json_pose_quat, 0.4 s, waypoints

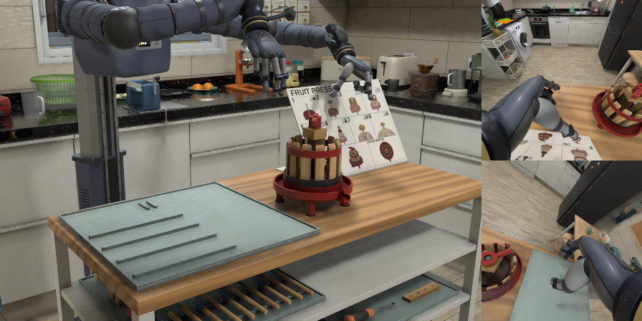R 640 -174 318, 0 0 -100, 79 -61 0, 50, tips 15 14 124, 23 79 125, 6 79 125, -10 41 66, -21 39 59. L 705 214 257, 0 -57 -82, -100 0 0, 70, tips 15 12 123, 15 -103 125, 6 -44 74, -10 -40 66, -21 -39 59. Base. Camera 1230 -1312 499, -49 83 -27, 86 51 0
{"right": {"position": [0.640, -0.174, 0.318], "rotation": [0.002, -0.898, -0.441, -0.001], "gripper": 0.050, "thumb": [0.015, 0.014, 0.124], "index": [0.023, 0.079, 0.125], "middle": [0.006, 0.079, 0.125], "ring": [-0.010, 0.041, 0.066], "little": [-0.021, 0.039, 0.059]}, "left": {"position": [0.705, 0.214, 0.257], "rotation": [0.212, 0.675, -0.674, 0.212], "gripper": 0.070, "thumb": [0.015, 0.012, 0.123], "index": [0.015, -0.103, 0.125], "middle": [0.006, -0.044, 0.074], "ring": [-0.010, -0.040, 0.066], "little": [-0.021, -0.039, 0.059]}, "base": [0.000, 0.000, 0.000]}

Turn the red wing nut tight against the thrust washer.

{"done": true}
